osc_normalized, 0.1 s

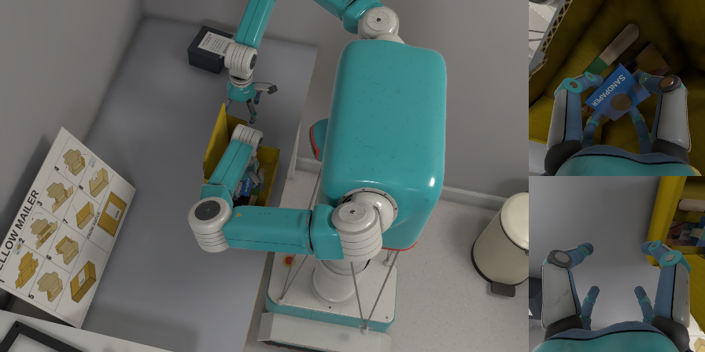R 377 -203 928, 0 0 -100, 71 71 0, 86, tips 0 -49 123, 50 0 123, 0 50 123, -50 0 123. L 340 -8 846, 7 0 -100, 5 100 0, 65, tips 0 40 123, 33 0 123, 0 -38 123, -31 0 123. Base. Camera 151 814 2283, 8 -51 -86, -98 -18 2

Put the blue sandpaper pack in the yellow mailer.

[0.000, 0.000, 0.000, 0.000, 0.000, 0.000, -0.36, 0.000, 0.000, 0.000, 0.000, 0.000, 0.000, 0.000, 0.000, 0.000, 0.000, 0.000, 0.000, 0.001, 0.000, -0.025, 0.000, 0.000, 0.000, 0.20, 0.000, 0.000, 0.000, 0.009, 0.000, 0.003, 0.000, -0.009, 0.003, -0.010, 0.000, 0.004, 0.000, 0.000, 0.000]
